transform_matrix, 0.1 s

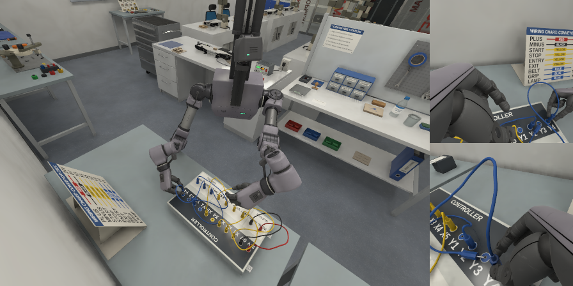R 561 -226 88, -4 69 -73, 98 -12 -17, 1, tips 14 35 124, 21 57 126, 5 45 63, -12 43 56, -28 40 51. L 659 7 284, -48 -49 -73, -79 60 12, 11, tips 15 -28 125, 22 -65 126, 5 -44 74, -11 -40 66, -27 -38 59. Base. Camera 1086 -59 936, -73 -3 -68, -10 99 6
right matrix: 0.203 0.978 -0.040 0.561 0.717 -0.121 0.687 -0.226 0.667 -0.168 -0.726 0.088; gripper: 0.001; thumb: 0.014 0.035 0.124; index: 0.021 0.057 0.126; middle: 0.005 0.045 0.063; ring: -0.012 0.043 0.056; little: -0.028 0.040 0.051
left matrix: -0.375 -0.792 -0.482 0.659 -0.633 0.598 -0.491 0.007 0.677 0.121 -0.726 0.284; gripper: 0.011; thumb: 0.015 -0.028 0.125; index: 0.022 -0.065 0.126; middle: 0.005 -0.044 0.074; ring: -0.011 -0.040 0.066; little: -0.027 -0.038 0.059
base: 0.000 0.000 0.000

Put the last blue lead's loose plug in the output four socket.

right matrix: 0.203 0.978 -0.040 0.560 0.717 -0.121 0.687 -0.227 0.667 -0.168 -0.726 0.085; gripper: 0.000; thumb: 0.018 0.052 0.118; index: 0.019 0.040 0.119; middle: 0.005 0.045 0.064; little: -0.028 0.041 0.051
left thumb: 0.014 -0.028 0.125; ring: -0.011 -0.041 0.066
